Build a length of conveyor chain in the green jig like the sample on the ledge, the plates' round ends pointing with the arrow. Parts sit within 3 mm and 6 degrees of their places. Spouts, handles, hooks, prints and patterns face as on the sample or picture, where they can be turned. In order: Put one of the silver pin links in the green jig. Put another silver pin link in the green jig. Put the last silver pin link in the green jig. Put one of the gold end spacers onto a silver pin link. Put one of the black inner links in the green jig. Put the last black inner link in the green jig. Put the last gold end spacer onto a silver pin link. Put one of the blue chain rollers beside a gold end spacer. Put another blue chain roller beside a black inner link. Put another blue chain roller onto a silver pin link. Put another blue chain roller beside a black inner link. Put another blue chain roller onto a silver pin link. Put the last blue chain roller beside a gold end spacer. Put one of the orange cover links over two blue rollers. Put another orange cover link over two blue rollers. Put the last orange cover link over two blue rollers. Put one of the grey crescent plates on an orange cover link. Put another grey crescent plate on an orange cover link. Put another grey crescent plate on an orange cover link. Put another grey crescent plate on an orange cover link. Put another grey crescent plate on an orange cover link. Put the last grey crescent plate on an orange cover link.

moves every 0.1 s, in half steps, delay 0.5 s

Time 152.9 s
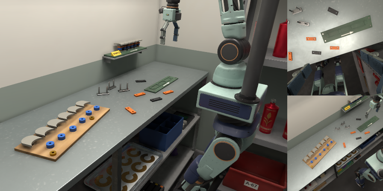C523 R542556594500600500556500583138e580458519

hold
B500502501
B501508503
B501517506
B501524508
B502529510
B502530511
B502530510
B501526509
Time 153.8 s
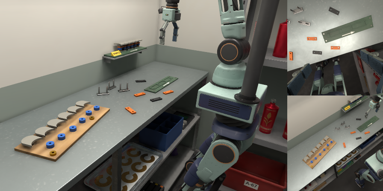C523 R540556592500600500555500583138e579458518

B501521507
B501514505
hold
hold
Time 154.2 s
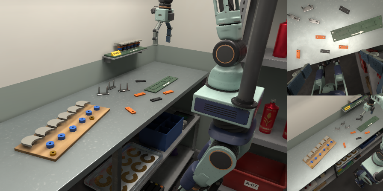C523 R529556580500600500553500585138e572458508

hold
hold
hold
hold
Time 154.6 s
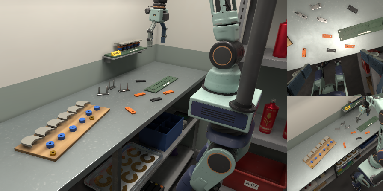C523 R523556571500600500551500586138e566458500

hold
R496486502500500500460
R487472503500504500460
R464472512500512500460
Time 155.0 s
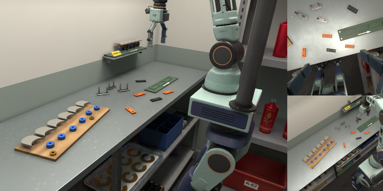C523 R523556572500600500551500586138e566458500

R438482521500524500500
R414494528500544500500
R403500532500562500460
R401500532500572500460
R403504532502576501460
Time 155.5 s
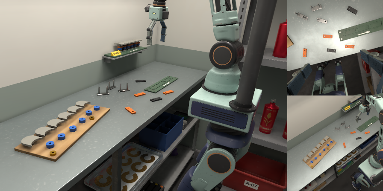C523 R522553572500600500552500585138e566458500

R409520528502578501460
R420538527502578501460
R441566521500578503469
R466588513500578503500
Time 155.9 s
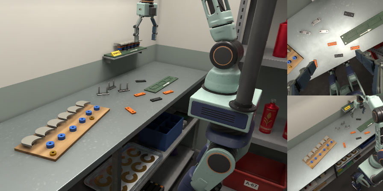C523 R505551578501600499576500565111e553464506

R488598505502578501500
R497602500502580501500
R500602500502580501500
R500602500502576501500
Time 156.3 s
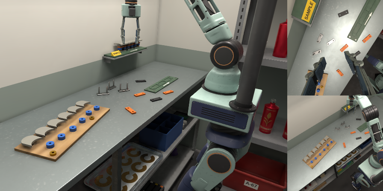C523 R485555583501600500599499512053e537476513

R502600501502566501500e463540498
R501596498502554501500
R501580498500534500500
R500562500500516500500
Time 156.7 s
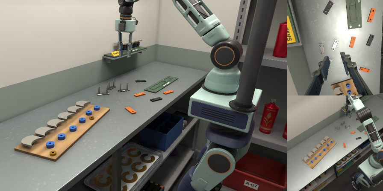C523 R480576585501600499589499454036e528484515

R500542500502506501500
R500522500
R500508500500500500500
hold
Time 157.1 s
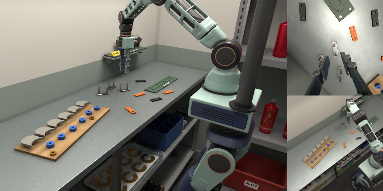C523 R480598585500600500556500417036e521492515

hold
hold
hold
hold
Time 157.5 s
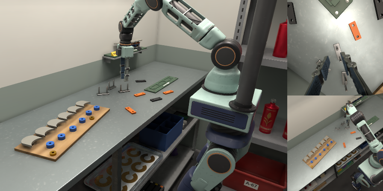C523 R480608585500600500549500413036e518497516

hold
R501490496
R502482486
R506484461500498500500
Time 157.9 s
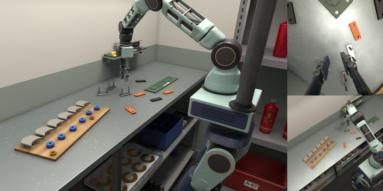C523 R480608585500600500549500413036e518497516

R513494438
R516498422500496500500
R517502418500496500500
R514506431
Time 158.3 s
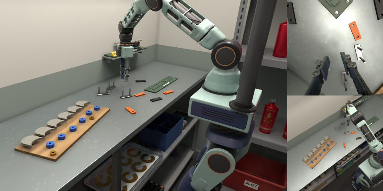C523 R480607585500600500549500413036e518496516

R510510451498498499500
R506514474
R502514491
hold
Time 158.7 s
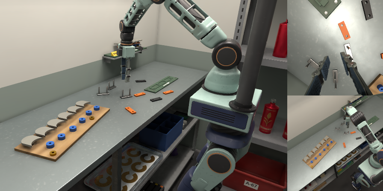C523 R483605573500600500551500414036e521488507

R500502500
hold
hold
R499514502
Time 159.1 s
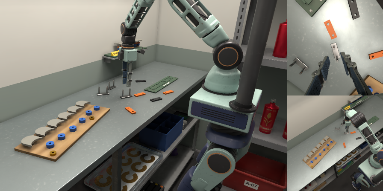C523 R485607562500600500552500415036e522484501

R499528502
R500544500
R500552500
R502552501
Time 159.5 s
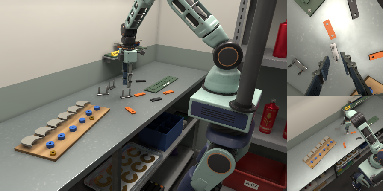C523 R485608561500600500552500415036e522484501

R500544500
R500528500
R500516500
R500508500
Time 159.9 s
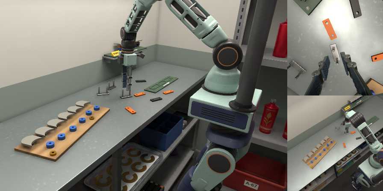C523 R485614561500600500552500414036e520487503

hold
hold
R498500499500500500476
hold
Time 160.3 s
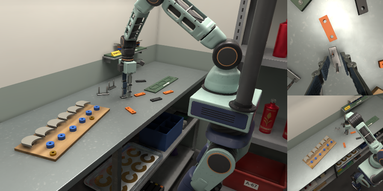C523 R485624562500600500552500414036e517492506

hold
hold
hold
hold
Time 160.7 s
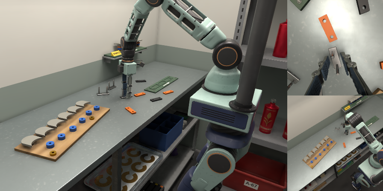C523 R485624562500600500552500414036e517493506

hold
hold
R502482501
R505466504
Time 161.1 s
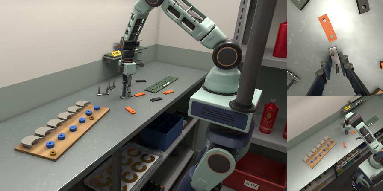C523 R485624561500600500552500414023e516493506

R517454520502498501500
R535452539503494500500
R554468566502490501500
R570488584502486501500
R578498596503484500500
R580498598504482501500
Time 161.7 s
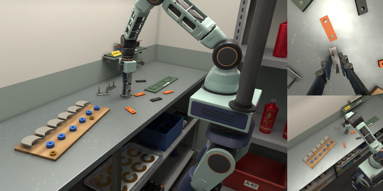C523 R486621562500600500552500414023e518491505

R580498598504480501500
R583498597504480501500
R580498598506482502500
R580498598506482502500
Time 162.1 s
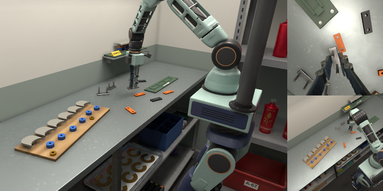C523 R496614575499600501558502419023e524487512

R580498598506480499500
R582498599506480499500
R581498596506482499500
R581498596506482502500
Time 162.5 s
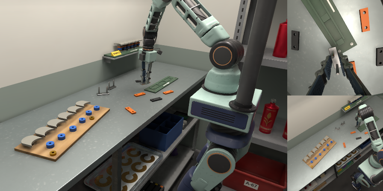C523 R514614597498600503569504428023e532489527

R574498590504486501500e546540551
R566500581504490501500e538544548
R547510560
R534520541503498500500
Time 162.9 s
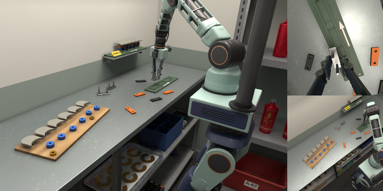C523 R531614618497600506579506439023e542494541

R517522520
R505518507
hold
hold
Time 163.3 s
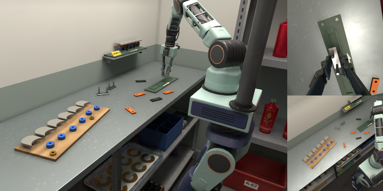C523 R547614638495600508585508448023e552503554

hold
hold
R499506502
R499512502500498500500
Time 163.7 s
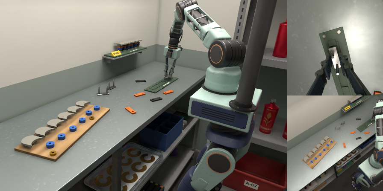C523 R552618644495600509586509449023e556509558

R499514502
R500508500
hold
R500502497498500499500
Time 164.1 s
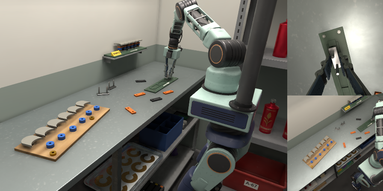C523 R552619644495599509586509449023e556509558

R500502500494500498500
R500502500489500494500
R500504503489500494500
R497504503491500495500
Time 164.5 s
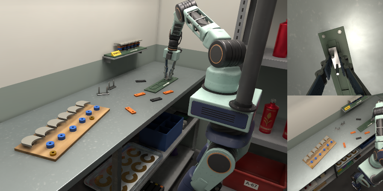C523 R551621644495599509586509450023e556511559

R500504503
R500504503498500499500
R499502502
hold
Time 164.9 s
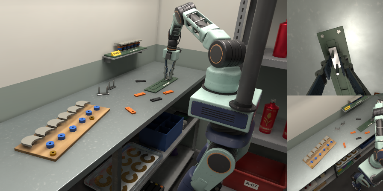C523 R551622644498600502586503450023e555516561

hold
R499502502500500500510
R499502502500500500508
hold
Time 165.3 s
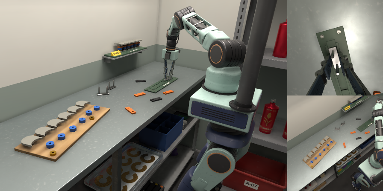C523 R551623644500600500586500450023e556519562

hold
hold
hold
R501488498
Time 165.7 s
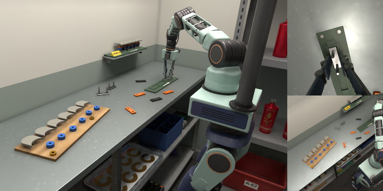C523 R551623644500600500586500450029e555520562

R501470498500500500505
R495440496
R486422491
R467426477
R445446462
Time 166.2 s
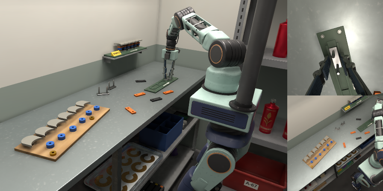C523 R551622644500600500586500450031e555519562

R421470448501500498500
R405490436503500497500
R396498431503500497500
R397500433503500497500
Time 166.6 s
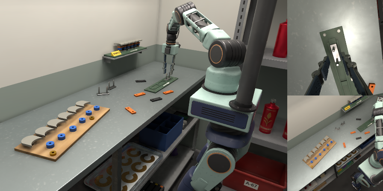C523 R550611643500600500586500450036e555513560

R399500431504500498500
R397500430
R396500431501500498500
R399500434503502497500
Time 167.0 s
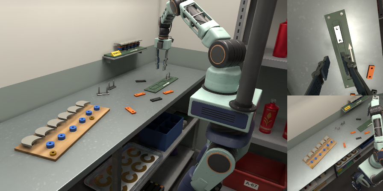C523 R534603632501600501586500450036e546502549

R394502433504502498500
R395500436504500498500
R394500440
R396500447501500498500
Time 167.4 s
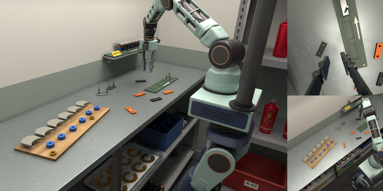C523 R512603617502600504586500449036e534496537

R399500462503500500500
R407502477
R430512491
R453524500
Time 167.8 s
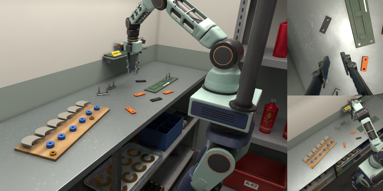C523 R489603602504600507586500449036e524497526

R476524504
R490518502
R499508502
hold
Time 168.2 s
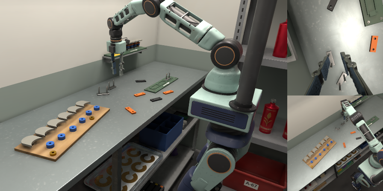C523 R467603593506599509586500449036e515505521

hold
hold
R500514500
R498528499
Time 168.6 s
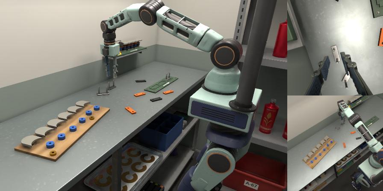C523 R461608593505599509586500449036e513513523

R500544497
R500554497501498498500
R500552500
R500544500
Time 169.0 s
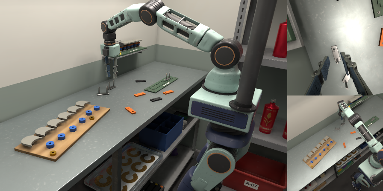C523 R461608593505599509586500449036e513512523

R500530500
R500520500
hold
hold
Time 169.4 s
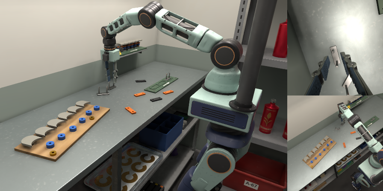C523 R461617592505599509586500449036e512517524

R500498500500500500475
hold
hold
hold
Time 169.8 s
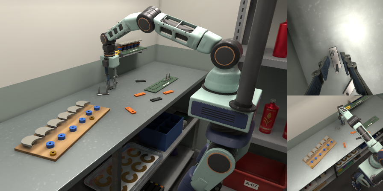C523 R461625592506599509586500450036e511521524

hold
hold
hold
hold
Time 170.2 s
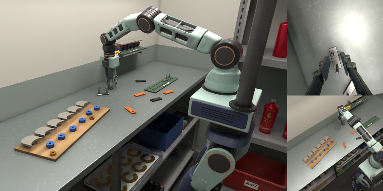C523 R461624592506599509586500450030e511521524

R503484500e499490492
R507468498e502476486
R523454488
R549452481500500500500
R581466474502500501500
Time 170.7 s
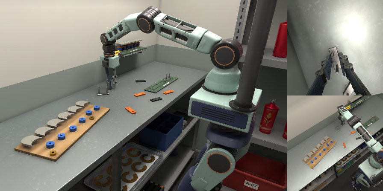C523 R461624592506599509586500450023e511521524

R607488472502500501500
R624500486503500500500
R627500507503500500500
R622500531503500500500
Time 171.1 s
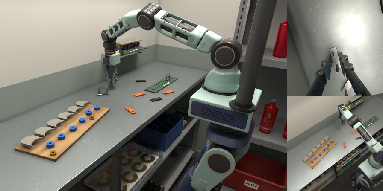C523 R463619592505599510587500450023e511515522

R615500549502500501500
R610500565504500501500
R604498576
R598496579504500501500
